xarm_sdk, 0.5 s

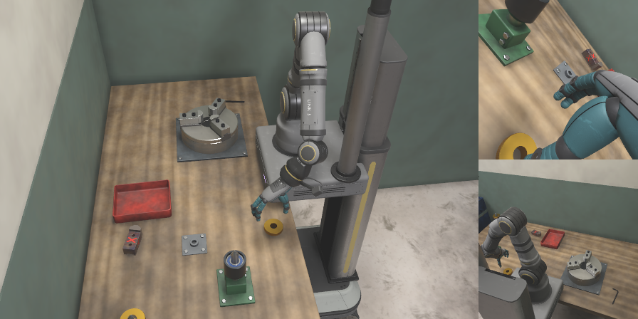R 188 290 96, 0 1 -100, 99 13 0, 68, tips 13 -1 105, 20 80 105, 6 79 106. Base. Camera 381 1134 1085, -9 -73 -67, -99 12 0
arm.set_servo_cartesian([188.2, 289.5, 96.1, 179.8, -0.5, 97.7])
arm.set_gripper_position(721)
arm.move_thumb(12.7, -1.3, 104.7)
arm.move_index(20.4, 79.7, 104.9)
arm.move_middle(5.8, 79.5, 105.7)
base.move(0.0, 0.0, 0.0)

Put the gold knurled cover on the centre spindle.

arm.set_servo_cartesian([174.5, 271.3, 64.1, 179.7, -0.1, 92.3])
arm.set_gripper_position(717)
arm.move_thumb(12.8, -1.2, 104.7)
arm.move_index(20.0, 80.3, 105.7)
arm.move_middle(5.7, 79.6, 105.7)
base.move(0.2, -0.1, 0.0)
